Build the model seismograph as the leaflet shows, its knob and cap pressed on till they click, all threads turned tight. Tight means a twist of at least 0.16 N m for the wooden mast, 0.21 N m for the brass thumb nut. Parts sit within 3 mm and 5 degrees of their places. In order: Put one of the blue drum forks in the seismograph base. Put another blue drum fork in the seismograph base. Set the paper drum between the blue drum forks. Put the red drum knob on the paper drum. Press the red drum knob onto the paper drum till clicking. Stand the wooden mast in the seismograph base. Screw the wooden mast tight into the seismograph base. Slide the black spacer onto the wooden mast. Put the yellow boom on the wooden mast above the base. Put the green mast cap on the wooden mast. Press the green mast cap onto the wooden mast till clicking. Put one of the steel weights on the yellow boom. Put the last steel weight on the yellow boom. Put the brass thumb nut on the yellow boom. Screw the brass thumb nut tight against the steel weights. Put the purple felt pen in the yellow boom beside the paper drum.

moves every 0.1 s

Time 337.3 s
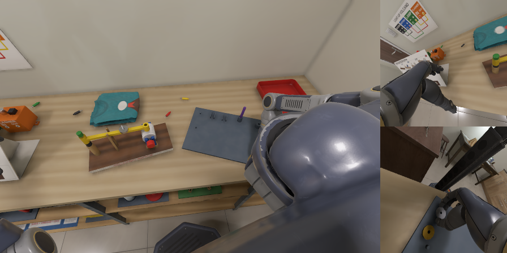C553 R576660332501600500481501402028t515521625i524564626m506564626r490540566l479539559e601560307 L368601304500600500557500418096t515512623i521394624m504394625r487393622l472396602e412610246

Rt500508498i500499499m500499499r500500499
Rt501512497i499497499m500497498r500500497l500500498
Rt501514497i499495499m500494498
Ri499494499r500500497l501500497
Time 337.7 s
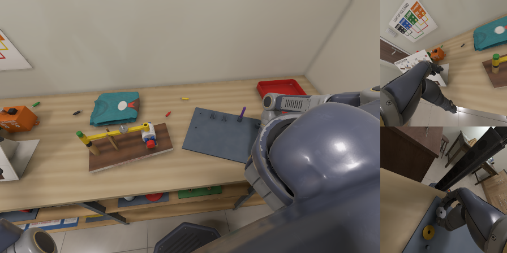C553 R576661332500600500481500402026t515523624i524565625m506564625r490540563l479539558e601560307 L368601304500600500557500418096t515512623i521394624m504394625r487393622l472396602e412610246

Rr500500497
Rr500500497l501501497
Rr500500497
R500499498
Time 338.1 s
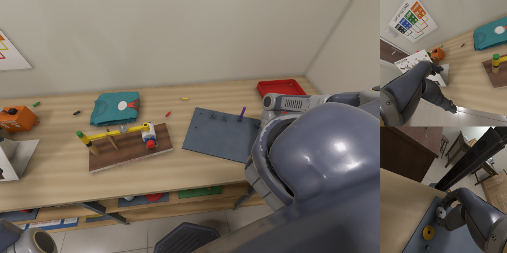C553 R576661332500600500481500402026t515523624i524564625m506564625r490540560l479540554e601560308 L368601304500600500557500418096t515512623i521394624m504394625r487393622l472396602e412610246

R499493498r500501497l500500498
R498485499
R493477500500501500500t501510498i499495498m499495498r500501498l500501498
R485472500t501509499i499496499m500496499e499483502 Le500499500
